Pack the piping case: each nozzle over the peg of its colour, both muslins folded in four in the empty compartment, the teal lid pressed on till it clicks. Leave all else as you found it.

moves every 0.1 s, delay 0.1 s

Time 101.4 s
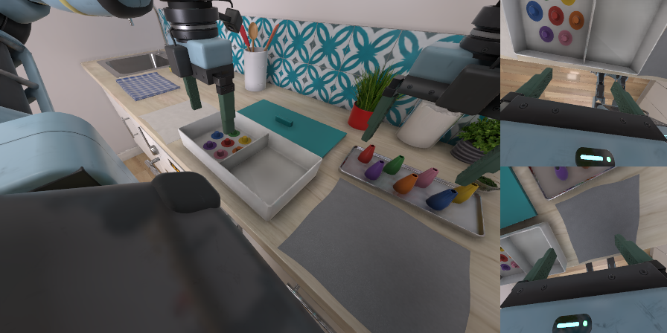C546 R559540294500600501564500423110e581500222 L481541325501600500564500424110e404499325 E549546

hold
B500498501
B499491504
B497483507
B496476510
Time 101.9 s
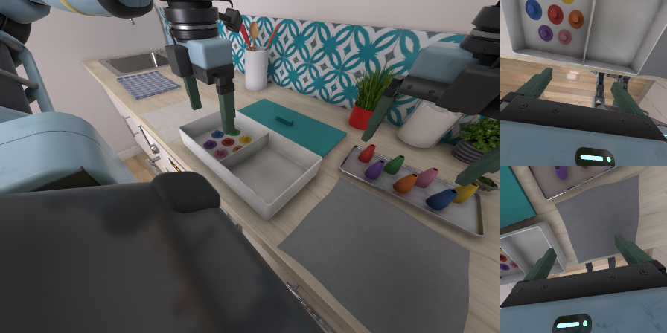C546 R559540294500600500564500423110e581500221 L481541325501600500564500424110e405499324 E549546

B496472512
B496470514
B496471513
B497475511
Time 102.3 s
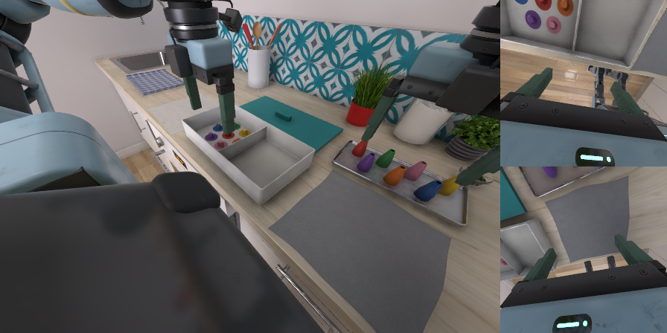C546 R559540294500600500564500423110e580500223 L481541325501600500564500424110e404499327 E549546

B498481509
B499488506
hold
hold
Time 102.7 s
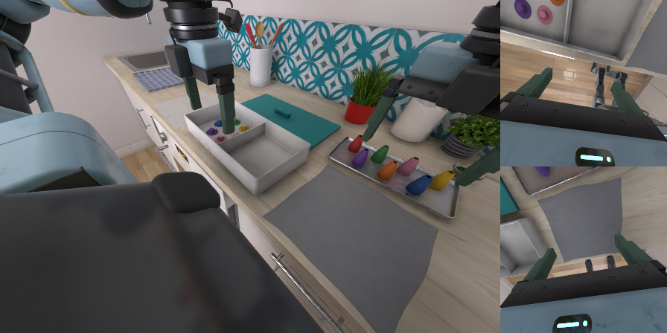C546 R559540294500600501564501423110e580500222 L481541325501600501564500424110e404499326 E549546

hold
hold
hold
hold
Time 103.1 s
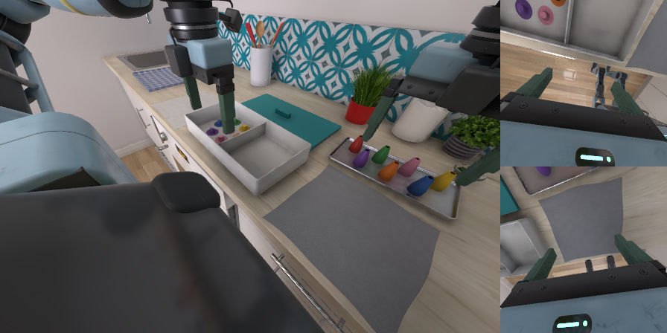C546 R559540294500600501564501423110e581500222 L481541325501600501564500424110e404499325 E549546

hold
R504501488500506500460 L506502500500500489460
R508503473500513500460 L512504500499501477460
R511504462500519500460 L514503499499501473460
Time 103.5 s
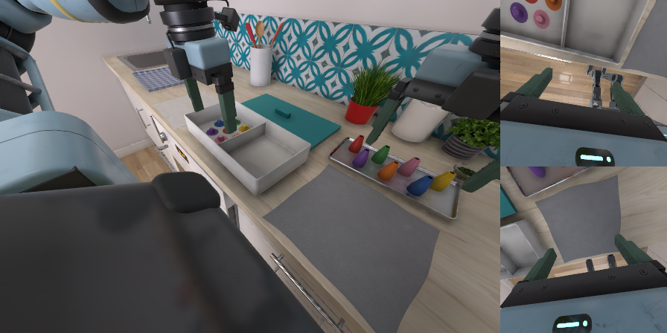C546 R561540291500600501559501419102e582499220 L482541325512599500564492423110e402502326 E549546

R513505456500522500460 L514502499499501473500
R514505454500523500460e521492456 L515501500499501474500
R514504455499523500466 L514500500500501476500e515582517
R513504457499522501500 L513499500500502477460e524580512
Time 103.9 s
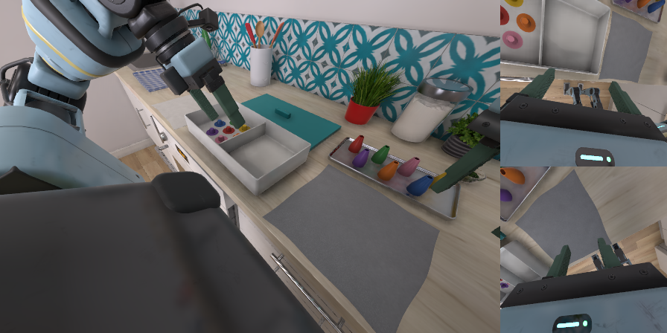C546 R566543272500600501530501405044e592497203 L488542325550586498554467423095e397534333 E549546

R514505454499523500500e520509458 L514498501499502476460e530578505
R516506447499527500500e520513451 L516497502499501473473
R516505447500527500500e517516450 L517497503499501477500
R512504459500520500500e511514462 L517498505499503491500
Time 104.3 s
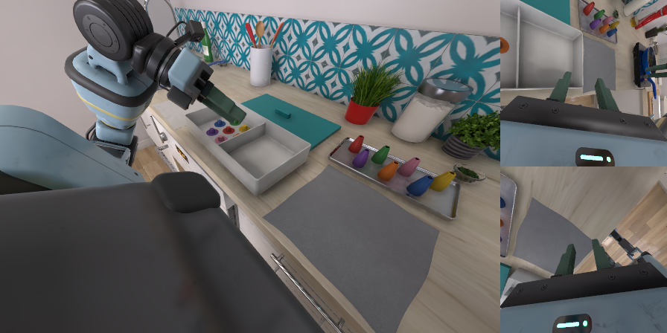C546 R572545250500600501492501400032e600499182 L495541325579561496536448422046e409569335 E549546

R509503472499514500500e506509473 L518499507500503504500
R507502478499512500500e503505477 L518500509500503508500
R507503477499511500500 L518500508500503509500
R507502478500511500500 L517499508500503508500e494454509
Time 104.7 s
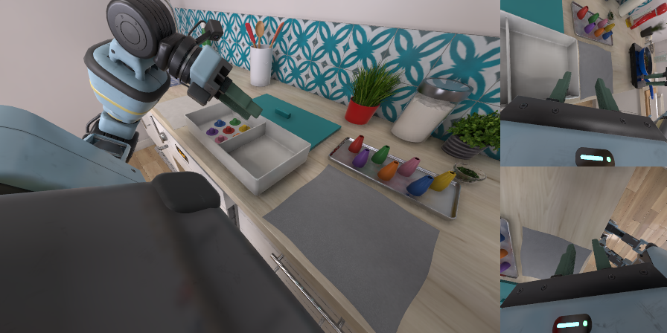C546 R576546237500600500470500405032e604504168 L503541328577564492534449421046e410566337 E549546

R505501484500508500500 L514499509500502507500e502467508
R503501490500505500500 L512498509500502506500
R502501494499503500500 L512498508501501505500
R502501494499503500500 L513499507501502505500
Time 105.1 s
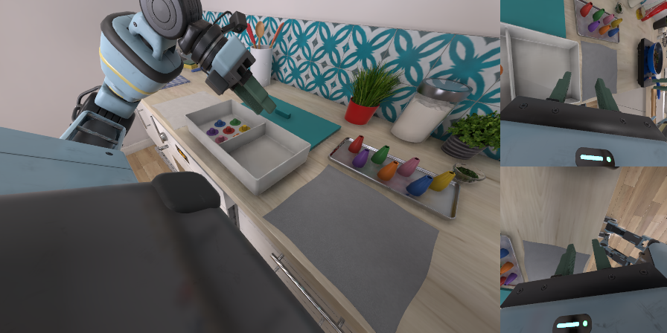C546 R578547231500600500460500408032e604506160 L509540332569572490536453419046e412551341 E549546

R502500493500503500500 L513498507500502505500
R502501493500504500500 L513497507500502506500
R502501493500504500500 L512497507500502506500
R502501493500503500500 L513497508501502505500
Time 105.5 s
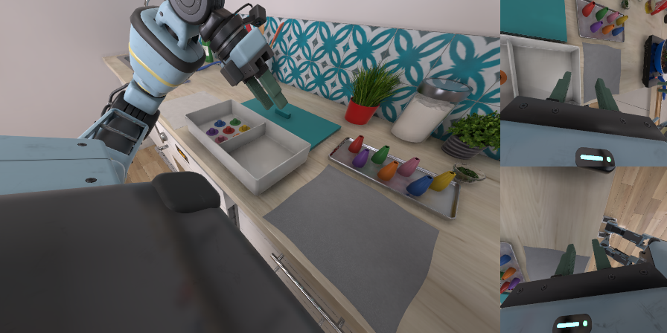C546 R579547228500600500455500411032e604506157 L515539335562577488538457418046e426552347 E549546

R501500495500502500500e502506496 L522496513501503509500
L536493521501505516500
L544491524501507519500e571470503
L542492522501506518500e559463497
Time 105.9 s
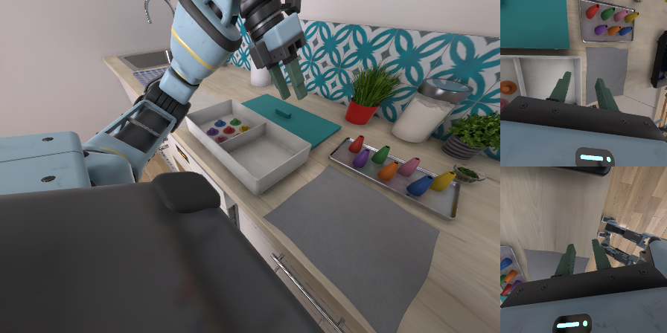C546 R579548226500600500453500412032e604508155 L529536343543589484539465415046e454544350 E549546

L537493520501506516500e548458492
Re499498499 L541498516503505514500e542454487
L551507510505503511500e542455482
L557520501508501506500e540470481
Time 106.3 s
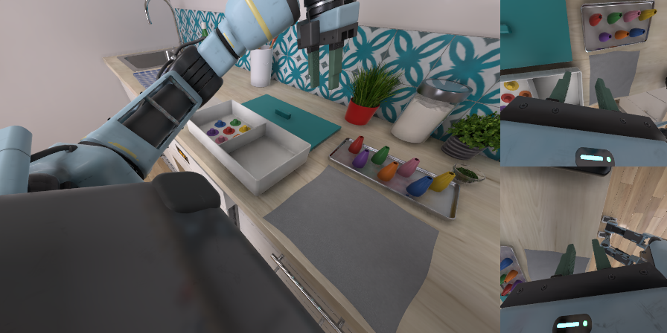C546 R579548226500600500453500412032e604508155 L548536350521597484539477411046e474525344 E549546

L557528490510499500500e534489484
L555534484510498497500
L554535482510498495500
L554535481509498495500
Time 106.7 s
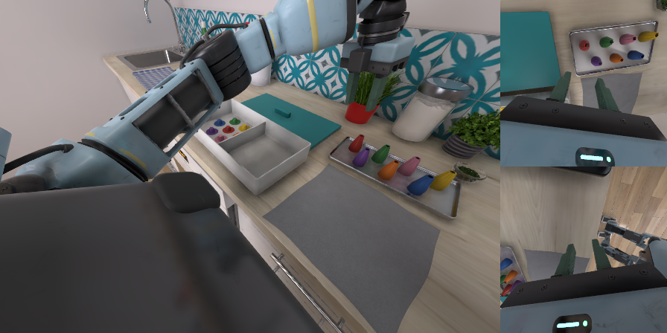C546 R579547226500600500453500412032e604507155 L570546345521598497540489409046e486522338 E549546

L553535481509498496500
L547530483508499496500
L535523487506499497500
L521515492504499498500
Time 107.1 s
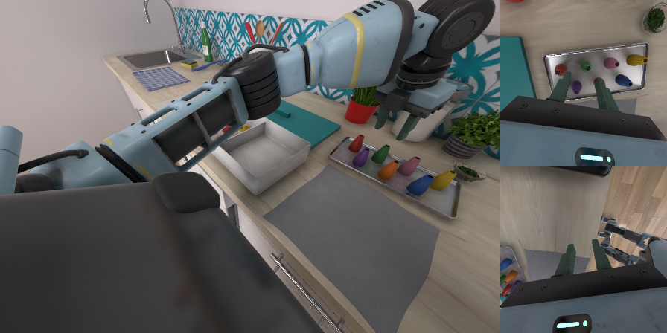C546 R579547226500600500453500412032e604507155 L591561337525596511543499409046e503528327 E549546

L510507496
hold
hold
hold
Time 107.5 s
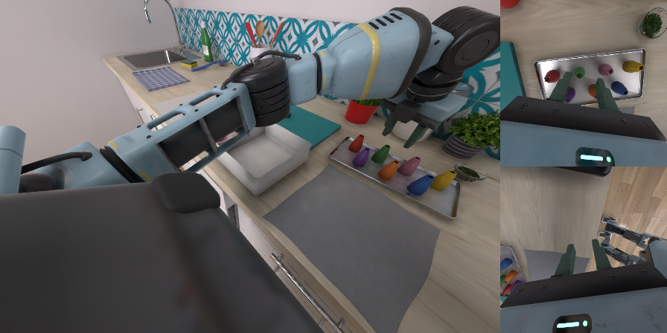C546 R579547226500600500453500412032e604507155 L594562336526596513543500410046e505529326 E549546

hold
L500511504
L500522507
L500531505
L500532502
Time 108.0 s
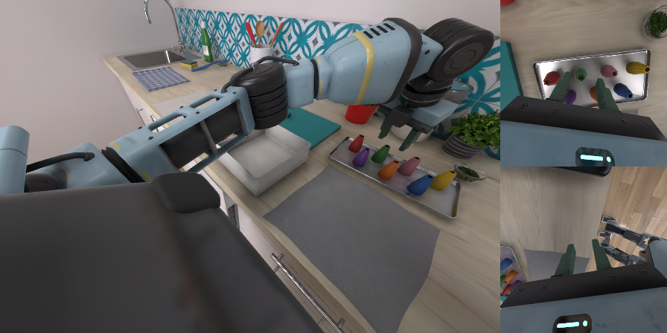C546 R579547226500600500453500412032e604507155 L594567337526596513543500410046e505532327 E549546

L500531500
L500526500
L500515500
L500504501
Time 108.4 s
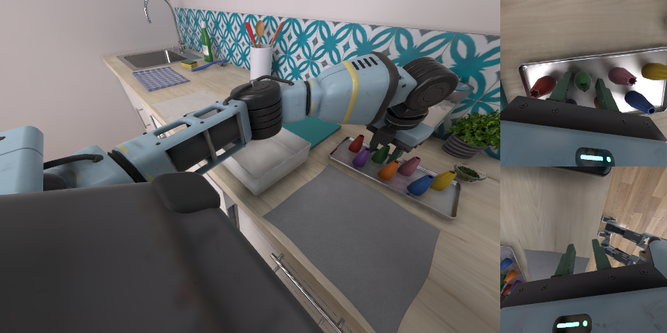C546 R579547226500600500453500412032e604507155 L594580338526596513543500410046e503539328 E549546

L500500500
hold
L500500500500500500481
hold
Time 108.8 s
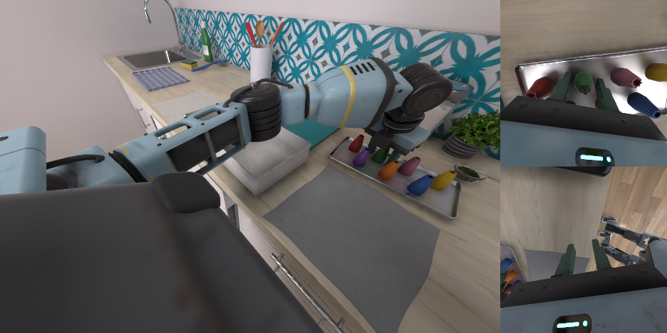C546 R579547226500600500453500412032e604507155 L594581338527596513543500410043e503540328 E549546

hold
hold
L500498500
L500489500
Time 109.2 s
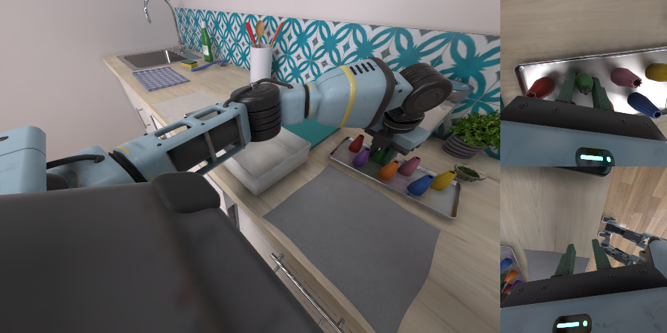C546 R579547226500600500453500412032e604507155 L594581338527596513543500410030e503540328 E549546

L500476500
L499461500e503478496
L496452502e499470497
L482456509500498500500e487475508
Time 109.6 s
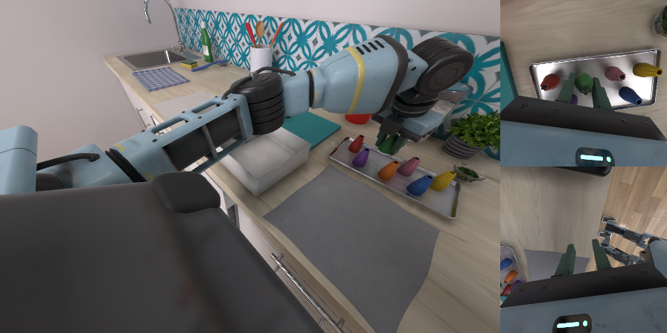C546 R579547226500600500453500412032e604508155 L594569338527595513543500410030e504535327 E549546

L466466517500495500500
L453479523500493500500
L446494526499492501500
L444501527499492501500
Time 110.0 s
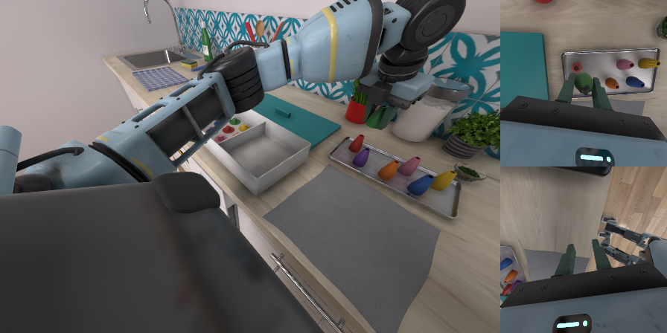C546 R579547226500600500453500412032e604507155 L578556346526595515550500413030e493527335 E549546

L444501527500492500500
L443501527500492500500e447504520
R500500500 L443501527499492501500e448501515
L444501527499492501500
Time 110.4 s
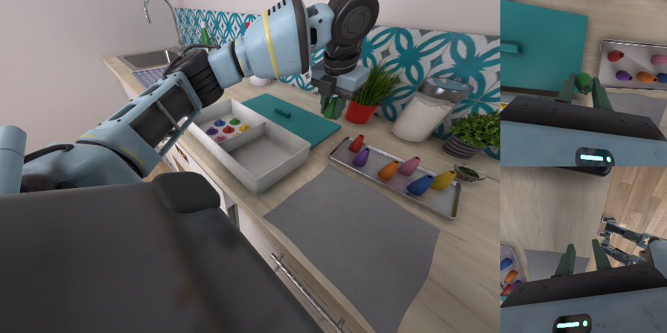C546 R579547226500600500453500412032e604508155 L553556358524595518560500420030e471531346 E549546

L444501527500492501500
L445499527500492500500
L444500527500492500500
L444500527500492500500
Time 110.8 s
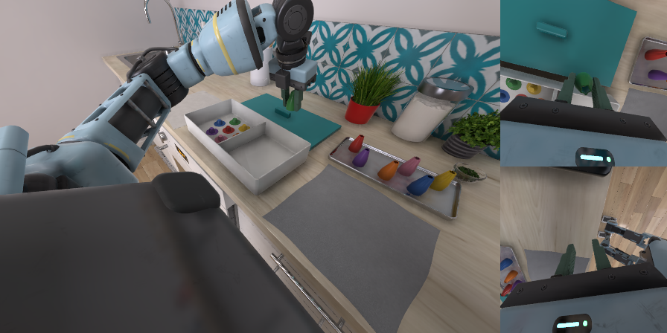C546 R579547226500600500453500412032e604508155 L528556370522595521569500428030e448533350 E549546

L445500527500492501500e456501496
L445500527499492501500
L445500526500493500500
L447505525500492500500
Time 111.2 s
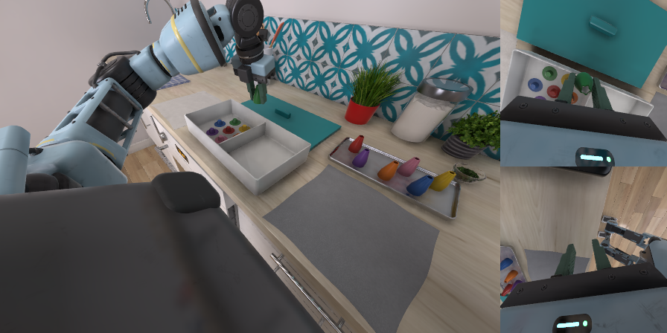C546 R579547226500600500453500412032e604508155 L504556382519596523578500437030e429534348 E549546

L453509523500492500500
L470516515
L487521506
L497515502
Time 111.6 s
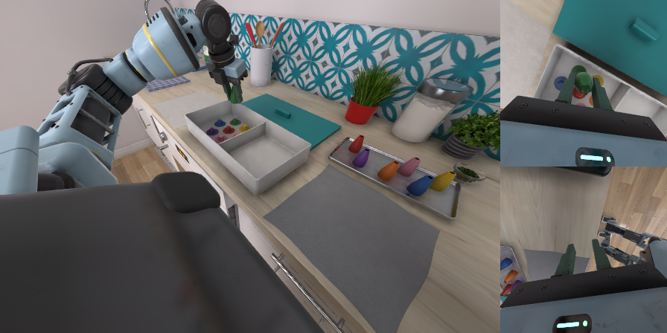C546 R579547226500600500453500412032e604508155 L487563390517595524582500443030e414538343 E549546

hold
hold
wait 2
L499509501
L498518502
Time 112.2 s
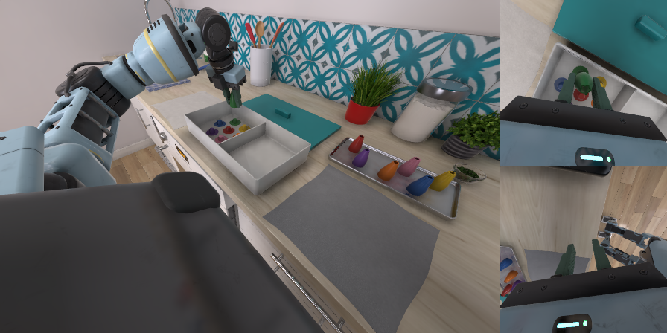C546 R579547226500600500453500412032e604508155 L487565391517595525582500443030e413538343 E549546

L498522502
L499520501
L500513500
hold
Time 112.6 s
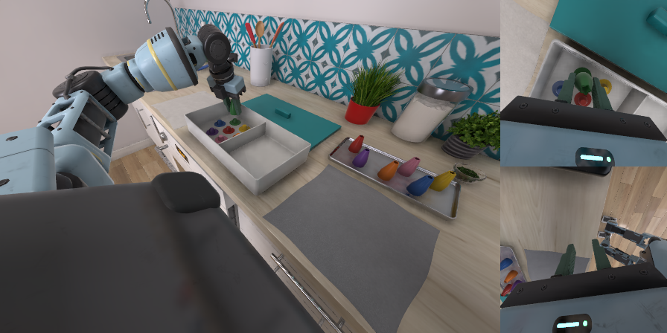C546 R579547226500600500453500412032e604508155 L486573391517596524582500443030e411540342 E549546

hold
hold
hold
L499506499
L499513499
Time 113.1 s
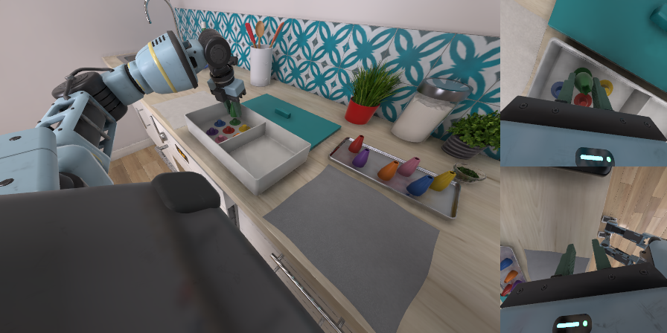C546 R579547226500600500453500412032e604508155 L486574391517595525582500443030e411540342 E549546

L500514500
L500512500
L500509500
L500507499
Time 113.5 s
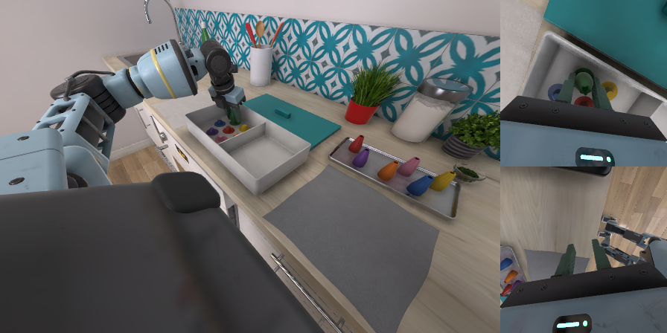C546 R579547226500600500453500412032e604508155 L486580391517595525582500443030e410541341 E549546

L500504499
hold
hold
L500500500500500500516
hold
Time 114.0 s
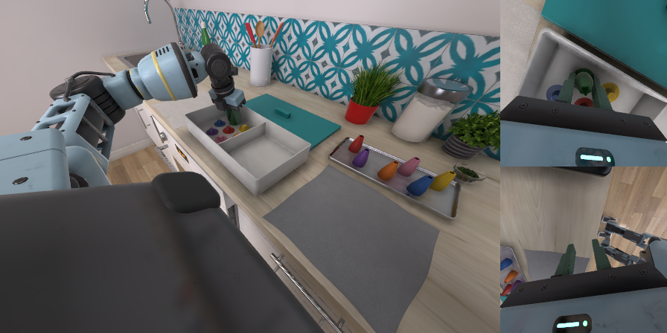C546 R579547226500600500453500412032e604508155 L486581391517595525582500443030e409541341 E549546

hold
hold
L500498500
L500488500
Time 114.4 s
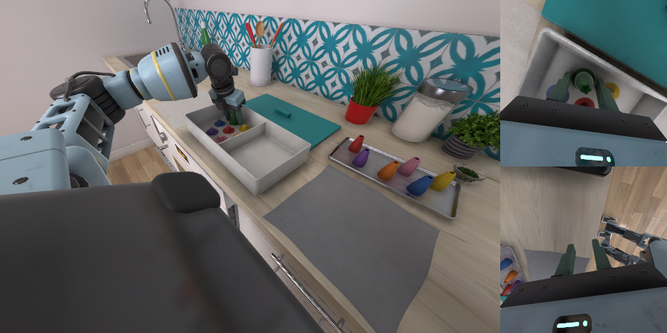C546 R579547226500600500453500412032e604508155 L486581391517595525582500443046e409541341 E549546

L501475500
Re500500501 L501460500e508490504
L504451498
L519456489500502500500
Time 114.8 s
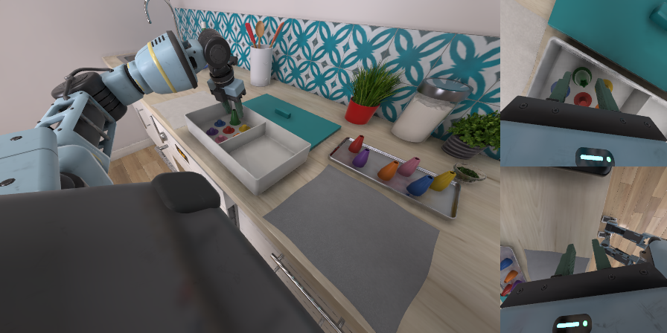C546 R579547226500600500453500412032e604508155 L486568391517595525582500443046e413538343 E549546

L536468479500506500500
L548483472501508499500
L553496469501508499500
L555501468501508498500e534496509
